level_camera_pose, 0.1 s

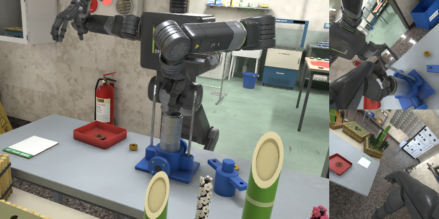R -377 132 1249, 0 100 0, -50 0 -87, 96, tips 15 -12 123, 21 106 124, 4 106 125, -13 107 122, -28 104 102. L 46 257 806, -15 99 6, -38 0 -92, 20, tips 15 -28 125, 24 -63 125, 6 -64 125, -10 -42 56, -22 -42 51. Base. Camera 455, 2 31 95, 100 -7 0
R406533562500600500450500413096t500500500i500500500m500500500r500500500l500500500 L511564451485599506462500408020t500500500i500500500m500500500r500500500l500500500 B500500500

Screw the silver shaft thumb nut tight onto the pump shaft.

L511564452485599502489500401022t500501499i500497499m500498500r499500501
